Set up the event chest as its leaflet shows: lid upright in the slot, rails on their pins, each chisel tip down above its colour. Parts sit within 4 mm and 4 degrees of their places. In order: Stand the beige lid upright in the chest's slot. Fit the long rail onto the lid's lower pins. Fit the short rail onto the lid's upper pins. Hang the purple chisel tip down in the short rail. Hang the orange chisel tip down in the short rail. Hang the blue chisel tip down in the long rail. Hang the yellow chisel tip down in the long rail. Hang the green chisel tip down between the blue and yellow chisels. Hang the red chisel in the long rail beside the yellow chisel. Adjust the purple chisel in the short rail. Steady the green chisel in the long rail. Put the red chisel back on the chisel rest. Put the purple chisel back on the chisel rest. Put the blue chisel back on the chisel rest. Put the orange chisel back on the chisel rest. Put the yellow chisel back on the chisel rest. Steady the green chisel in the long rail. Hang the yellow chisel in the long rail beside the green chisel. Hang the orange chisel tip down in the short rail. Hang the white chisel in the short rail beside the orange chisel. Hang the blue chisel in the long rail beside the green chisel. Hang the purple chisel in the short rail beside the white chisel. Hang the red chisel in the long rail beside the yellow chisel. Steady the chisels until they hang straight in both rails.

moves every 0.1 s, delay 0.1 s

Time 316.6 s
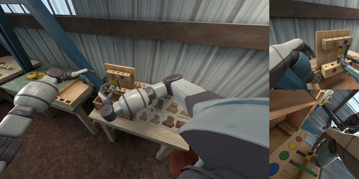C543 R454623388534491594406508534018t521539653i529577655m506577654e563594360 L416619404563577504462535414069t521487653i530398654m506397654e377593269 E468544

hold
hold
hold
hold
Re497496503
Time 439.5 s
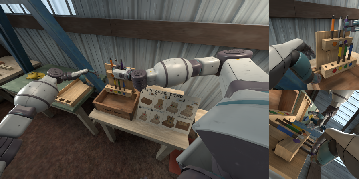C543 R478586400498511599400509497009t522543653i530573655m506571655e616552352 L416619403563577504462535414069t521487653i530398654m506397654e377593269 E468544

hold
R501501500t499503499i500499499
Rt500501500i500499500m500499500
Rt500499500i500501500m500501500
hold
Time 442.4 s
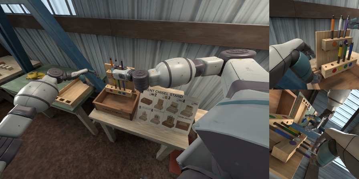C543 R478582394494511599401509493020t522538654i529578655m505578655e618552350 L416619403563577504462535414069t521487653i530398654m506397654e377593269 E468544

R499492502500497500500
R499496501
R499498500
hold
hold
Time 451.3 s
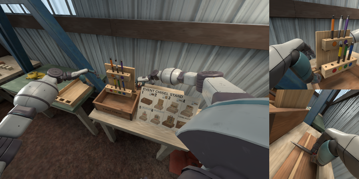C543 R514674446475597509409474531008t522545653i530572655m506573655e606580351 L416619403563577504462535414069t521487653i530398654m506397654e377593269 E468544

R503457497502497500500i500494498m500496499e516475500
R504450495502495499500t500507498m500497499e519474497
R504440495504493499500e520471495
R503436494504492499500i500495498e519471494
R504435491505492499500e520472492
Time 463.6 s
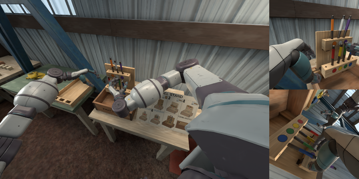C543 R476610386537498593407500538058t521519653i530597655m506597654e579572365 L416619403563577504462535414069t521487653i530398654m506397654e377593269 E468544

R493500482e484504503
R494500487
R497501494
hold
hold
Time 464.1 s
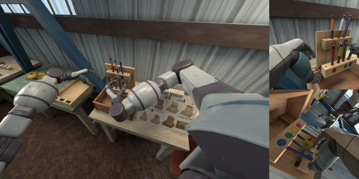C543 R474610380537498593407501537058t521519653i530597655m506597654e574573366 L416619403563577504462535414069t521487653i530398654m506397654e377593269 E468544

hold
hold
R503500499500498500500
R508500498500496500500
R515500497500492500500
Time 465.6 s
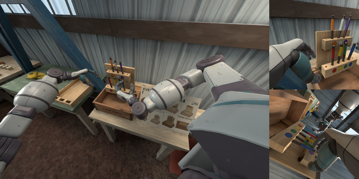C543 R486610379512499599401500512058t521519653i530597655m506597654e603564358 L416619403563577504462535414069t521487653i530398654m506397654e377593269 E468544

hold
R502500506
R504500512
R505500515
R505500512
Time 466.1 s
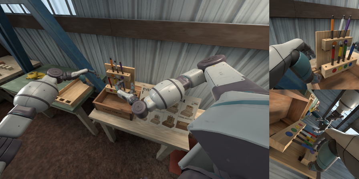C543 R487610381512499599401500512058t521519653i530597655m506597654e605563357 L416619403563577504462535414069t521487653i530398654m506397654e377593269 E468544

R503500508
R502500504
R501500502
R500500500
R499500497
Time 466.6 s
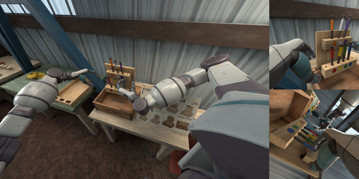C543 R488610385512499599401500512058t521519653i530597655m506597654e607562356 L416619403563577504462535414069t521487653i530398654m506397654e377593269 E468544

R498500493
R498500485
R498500481
R498500485
hold
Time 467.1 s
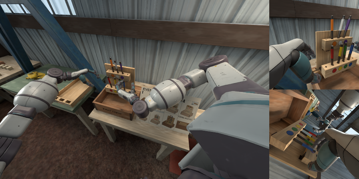C543 R488610380512499599401500512058t521519653i530597655m506597654e606564356 L416619403563577504462535414069t521487653i530398654m506397654e377593269 E468544

hold
hold
R502500505e501495500
R503500508
R503500509
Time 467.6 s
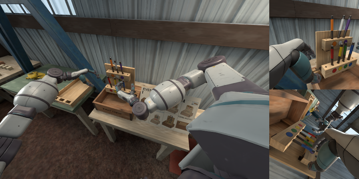C543 R487610379512499599401500512058t521519653i530597655m506597654e605564357 L416619403563577504462535414069t521487653i530398654m506397654e377593269 E468544

R502501506
R501500504
R501499503
R501500503
R501500504
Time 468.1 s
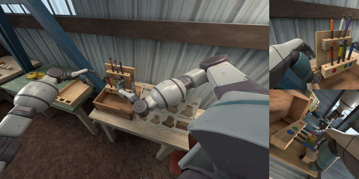C543 R488610382512499599401500512058t521519653i530597655m506597654e607562356 L416619403563577504462535414069t521487653i530398654m506397654e377593269 E468544

R501500504
R501500504
R501500503
R501500503
R500500503
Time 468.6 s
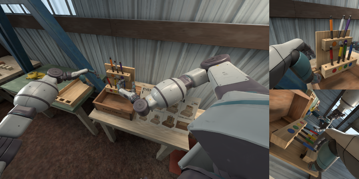C543 R489610384512499599401500512058t521519653i530597655m506597654e608562356 L416619403563577504462535414069t521487653i530398654m506397654e377593269 E468544

R500500503
R500500502
R501500502
hold
hold
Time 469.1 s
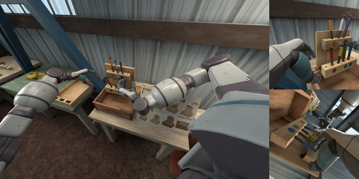C543 R489610385512499599401500512058t521519653i530597655m506597654e608562355 L416619403563577504462535414069t521487653i530398654m506397654e377593269 E468544

hold
hold
hold
hold
R499500494t501498500i500503500m500503500
R497500488t501494500i500506500m500506500
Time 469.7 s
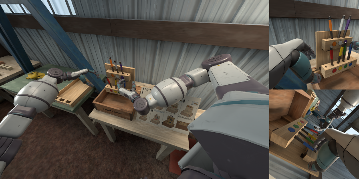C543 R489610385512499599401500512058t521519653i530597655m506597654e608561355 L416619403563577504462535414069t521487653i530398654m506397654e377593269 E468544

R494500481t500491500i500509500m500509500
R491500478t500489500i500510500m500510500e484507508
R483501482500499500500t500489500i500511500m500511500e477507511
R475502490t500489500i499511500m500511500e471507513
R469502501t500489500i499511500m500511500
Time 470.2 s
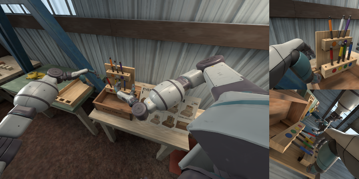C543 R485610377511499599401500511083t521506654i530610655m506610654e602564358 L416619403563577504462535414069t521487653i530398654m506397654e377593269 E468544

R465502507t500490500i500510500m500510500
R464503510500499499500
R464502509i500502500e467503511
R464501509500498500500e467501510
R464502510e468501509
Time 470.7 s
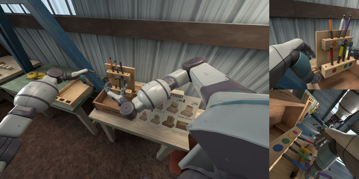C543 R466612380510498599401501510110t521493654i530623655m506623655e582568365 L416619403563577504462535414069t521487653i530398654m506397654e377593269 E468544

R465502511e471502507
R468501512499499500500e475501505
R476501514e483499504
R485501516e492497502
R494501515e500497501
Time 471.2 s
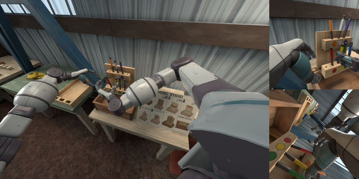C543 R452613386509499600400501509110t521493654i530623655m506623655e571569368 L416619403563577504462535414069t521487653i530398654m506397654e377593269 E468544

R499499513500499500500e504496500
R501501509e505497500
R501500505
R500499502
hold
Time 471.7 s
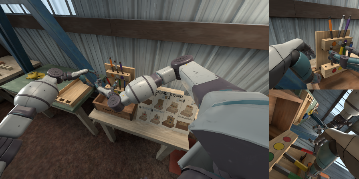C543 R450613392508499600400501508110t521493654i530623655m506623655e571567368 L416619403563577504462535414069t521487653i530398654m506397654e377593269 E468544

hold
hold
R501500503
R501500505
R501500504
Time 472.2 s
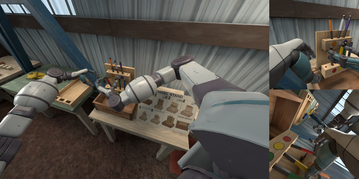C543 R450613393508499600400501508110t521493654i530623655m506623655e571567368 L416619403563577504462535414069t521487653i530398654m506397654e377593269 E468544

R499500502
R492500502
R484500504
R486500503
R494500501
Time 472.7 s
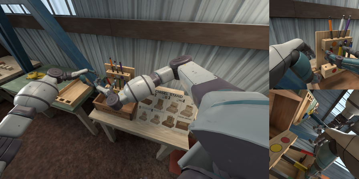C543 R446613395508499600400501508110t521493654i530623655m506623655e569568368 L416619403563577504462535414069t521487653i530398654m506397654e377593269 E468544

R502500497
R505499493
R503500484e497501501
R500500479e493502501
R498501484
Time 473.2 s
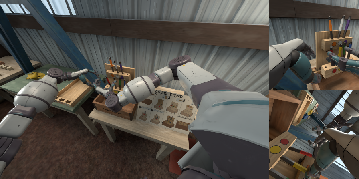C543 R447613390508499600400501508110t521493654i530623655m506623655e568568368 L416619403563577504462535414069t521487653i530398654m506397654e376593269 E468544

hold
hold
hold
hold
hold
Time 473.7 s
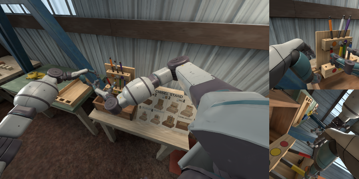C543 R447613387508499600400501508110t521493654i530623655m506623655e566569368 L416619403563577504462535414069t521487653i530398654m506397654e377593269 E468544

R504500506
R508500512
R510499517
R508499516
R506500513
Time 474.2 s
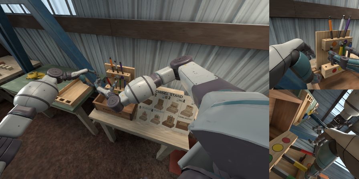C543 R449613392508499600400501508110t521493654i530623655m506623655e570568368 L416619403563577504462535414069t521487653i530398654m506397654e377593269 E468544

R503500508
R501500504
R499500502
R496500501e495497502
R493500502
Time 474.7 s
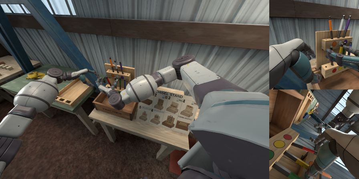C543 R450613395508499600400501508110t521493654i530623655m506623655e573567368 L416619403563577504462535414069t521487653i530398654m506397654e377593269 E468544

R491500502
R492500502
hold
hold
hold
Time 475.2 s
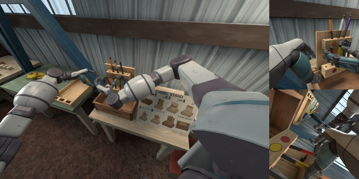C543 R447613396508499600400501508110t521493654i530623655m506623655e570567368 L416619403563577504462535414069t521487653i530398654m506397654e377593269 E468544

hold
hold
R500500499
R501500499
R503500497
R503500494
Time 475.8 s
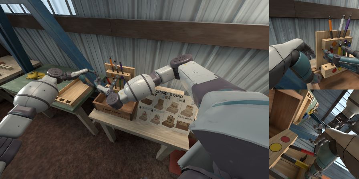C543 R448613396508499600400501508110t521493654i530623655m506623655e570567368 L416619403563577504462535414069t521487653i530398654m506397654e377593269 E468544

R503501492
R502503491500499500500
R504506487500497500500
R507508483500495500500e509501498
R513510481500493500500e517499497
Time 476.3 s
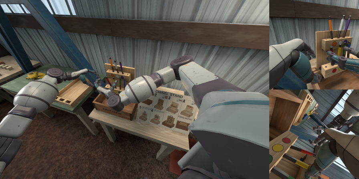C543 R449614392506499600400501506110t521493654i530623655m506623655e571568368 L416619403563577504462535414069t521487653i530398654m506397654e377593269 E468544

R519510483500492500500e525498495
R522511486500492500500e531499492
R522510490500492500500e532497491
R518508495501494500500e526496493
R513507499500496500500
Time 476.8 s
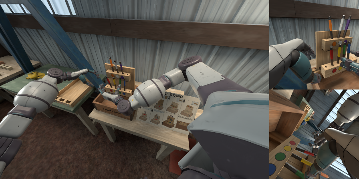C543 R457619384493499600400500493110t521493654i530623655m506623655e583567365 L416619403563577504462535414069t521487653i530398654m506397654e377593269 E468544

R507504502500498500500
R503500503
R501500502
hold
hold
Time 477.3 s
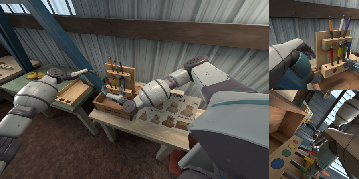C543 R461620384489499599401501489110t521493654i530623655m506623655e589567363 L416619403563577504462535414069t521487653i530398654m506397654e377593269 E468544

hold
R498500502500501500500t500497500i500503500m500503500
R497500504500503500500t500494498i500505499m500506500
R495499508500505499500i500505499m500506500
R494499511500506499500t500496499
R495499513500506500500
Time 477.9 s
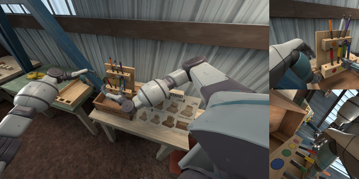C543 R460620385493499600400501493119t521488652i530627654m506629655e587567364 L416619403563577504462535414069t521487653i530398654m506397654e377593269 E468544

R497499512
R500500513500502500500e498496502
R501499514
R500500512
R499500510
